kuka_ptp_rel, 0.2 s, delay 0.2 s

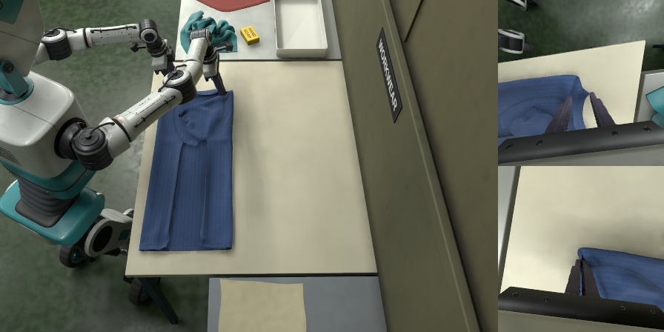R joints 87 18 -109 42 -91 78 89, 635 -281 16, 4 -23 -97, -89 -45 7, 5. L joints 79 -12 -83 38 81 -75 -13, 569 -114 40, 7 -22 -97, 89 46 -4, 44. Torso joints 340. Base. Camera -327 -889 1310, 46 24 -85, 45 -89 0

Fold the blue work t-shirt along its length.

R: PTP_REL {A1 0.00, A2 0.06, A3 0.01, A4 0.05, A5 0.01, A6 -0.03, A7 -0.01}
R: GRIP(3.0)
L: PTP_REL {A1 -0.41, A2 -1.62, A3 -0.03, A4 -3.18, A5 -0.01, A6 0.18, A7 -2.04}
